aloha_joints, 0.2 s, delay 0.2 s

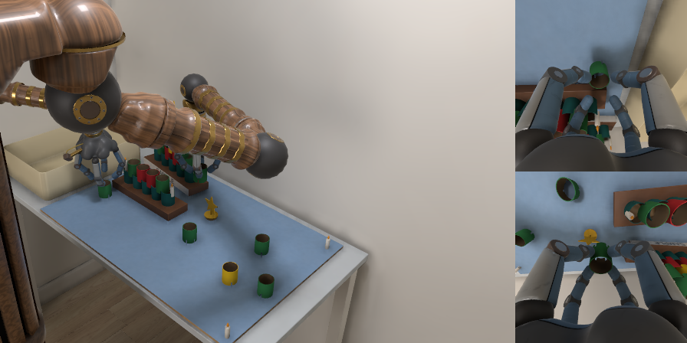R joints 25 62 -89 100 58 -94 33, 635 16 193, 8 -1 -100, 76 64 5, 41, tips 0 -30 178, 30 0 178, 0 31 178, -31 -1 178. L joints 83 62 -121 126 40 -83 11, 484 335 92, 16 8 -98, -72 69 -6, 56, tips 0 38 179, 37 0 178, 0 -38 179, -38 0 179. Torso joints 448. Base. Camera -380 -985 1021, 69 52 -50, 63 -77 7
[1.442, 1.087, -2.109, 2.195, 0.692, -1.442, 0.188, 0.28, 0.000, 0.038, 0.179, 0.037, 0.000, 0.178, 0.000, -0.038, 0.179, -0.038, 0.000, 0.179, 0.431, 1.087, -1.560, 1.747, 1.007, -1.649, 0.585, 0.21, 0.000, -0.030, 0.178, 0.030, 0.000, 0.178, 0.000, 0.031, 0.178, -0.031, -0.001, 0.178, 0.448, 0.000, 0.000, 0.000]

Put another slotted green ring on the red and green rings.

[1.442, 1.086, -2.110, 2.195, 0.692, -1.442, 0.188, 0.29, 0.000, 0.038, 0.179, 0.037, 0.000, 0.178, 0.000, -0.037, 0.179, -0.038, 0.000, 0.179, 0.248, 1.086, -1.530, 1.713, 1.007, -1.663, 0.675, 0.14, 0.000, -0.027, 0.176, 0.024, 0.000, 0.175, 0.000, 0.024, 0.176, -0.027, 0.000, 0.176, 0.449, 0.000, 0.000, 0.000]
